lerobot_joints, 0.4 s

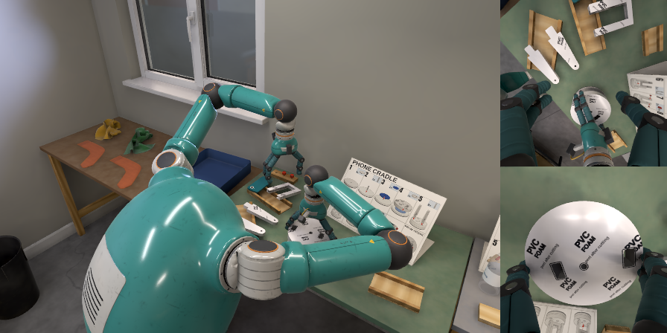R joints 106 47 -63 114 -94 98 159, 438 -46 61, 1 0 -100, -35 94 0, 126, tips 0 -83 141, 12 83 141, -12 82 141. L joints 143 67 -85 113 -64 90 61, 441 109 220, 2 0 -100, 96 -27 2, 97, tips 0 58 145, 12 -56 146, -12 -56 146. Torso joints 327. Base. Camera -197 -643 855, 47 71 -52, 83 -56 -2
{"right_j1.pos": 105.6, "right_j2.pos": 47.3, "right_j3.pos": -63.0, "right_j4.pos": 114.4, "right_j5.pos": -94.2, "right_j6.pos": 97.9, "right_j7.pos": 158.7, "right_grip.pos": 100, "right_thumb_x.pos": 0.0, "right_thumb_y.pos": -82.7, "right_thumb_z.pos": 140.5, "right_index_x.pos": 11.5, "right_index_y.pos": 82.6, "right_index_z.pos": 141.1, "right_middle_x.pos": -11.5, "right_middle_y.pos": 82.5, "right_middle_z.pos": 141.3, "left_j1.pos": 143.0, "left_j2.pos": 66.6, "left_j3.pos": -84.8, "left_j4.pos": 113.2, "left_j5.pos": -64.5, "left_j6.pos": 89.9, "left_j7.pos": 61.2, "left_grip.pos": 77, "left_thumb_x.pos": 0.0, "left_thumb_y.pos": 57.8, "left_thumb_z.pos": 145.3, "left_index_x.pos": 11.5, "left_index_y.pos": -56.2, "left_index_z.pos": 146.4, "left_middle_x.pos": -11.5, "left_middle_y.pos": -56.3, "left_middle_z.pos": 146.5, "t1.pos": 326.6, "forward.pos": 0.0, "left.pos": 0.0, "turn_left.pos": 0.0}

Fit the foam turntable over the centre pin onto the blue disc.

{"right_j1.pos": 105.0, "right_j2.pos": 47.2, "right_j3.pos": -63.4, "right_j4.pos": 114.4, "right_j5.pos": -95.0, "right_j6.pos": 97.4, "right_j7.pos": 158.5, "right_grip.pos": 100, "right_thumb_x.pos": 0.0, "right_thumb_y.pos": -57.5, "right_thumb_z.pos": 148.7, "right_index_x.pos": 11.5, "right_index_y.pos": 61.7, "right_index_z.pos": 149.0, "right_middle_x.pos": -11.5, "right_middle_y.pos": 61.8, "right_middle_z.pos": 149.1, "left_j1.pos": 143.0, "left_j2.pos": 66.6, "left_j3.pos": -84.8, "left_j4.pos": 113.2, "left_j5.pos": -64.5, "left_j6.pos": 89.9, "left_j7.pos": 61.2, "left_grip.pos": 77, "left_thumb_x.pos": 0.0, "left_thumb_y.pos": 58.1, "left_thumb_z.pos": 145.2, "left_index_x.pos": 11.5, "left_index_y.pos": -56.9, "left_index_z.pos": 146.2, "left_middle_x.pos": -11.5, "left_middle_y.pos": -56.9, "left_middle_z.pos": 146.3, "t1.pos": 326.7, "forward.pos": 0.0, "left.pos": 0.0, "turn_left.pos": 0.0}
